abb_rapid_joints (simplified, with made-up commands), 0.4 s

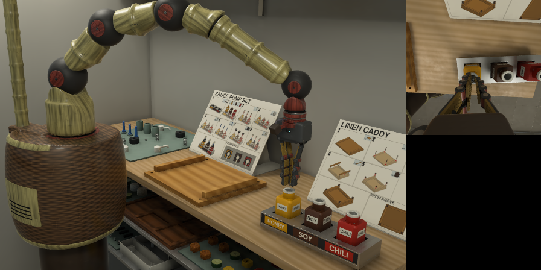R joints 75 44 23 56 0 57 -62, 231 -726 160, 0 0 -100, -21 -98 0, 10. Torso joints 342. Base. Camera -969 -1260 664, 78 56 -28, 58 -82 0
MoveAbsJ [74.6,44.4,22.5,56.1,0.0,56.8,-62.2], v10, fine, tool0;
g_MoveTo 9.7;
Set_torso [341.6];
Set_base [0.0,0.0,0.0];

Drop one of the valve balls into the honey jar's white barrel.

MoveAbsJ [74.6,44.1,22.7,56.5,0.0,56.5,-62.2], v10, fine, tool0;
g_MoveTo 7.6;
